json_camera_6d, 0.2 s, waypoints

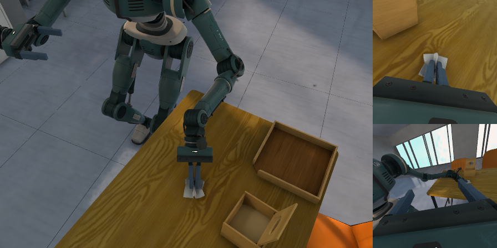R -418 -247 927, 99 12 -1, -10 78 -62, 110. L 25 191 946, -2 100 -1, -100 -2 2, 6. Camera 1618, 0 -64 -77
{"right": {"position": [-0.418, -0.247, 0.927], "rotation": [0.069, -0.617, -0.784, -0.103, 0.777, -0.621], "gripper": 0.110}, "left": {"position": [0.025, 0.191, 0.946], "rotation": [-0.017, -0.013, -1.000, -1.000, -0.020, 0.017], "gripper": 0.006}}

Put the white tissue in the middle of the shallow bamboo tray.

{"right": {"position": [-0.418, -0.247, 0.927], "rotation": [0.070, -0.617, -0.784, -0.103, 0.777, -0.621], "gripper": 0.110}, "left": {"position": [0.025, 0.193, 0.947], "rotation": [-0.020, -0.008, -1.000, -1.000, -0.016, 0.020], "gripper": 0.003}}
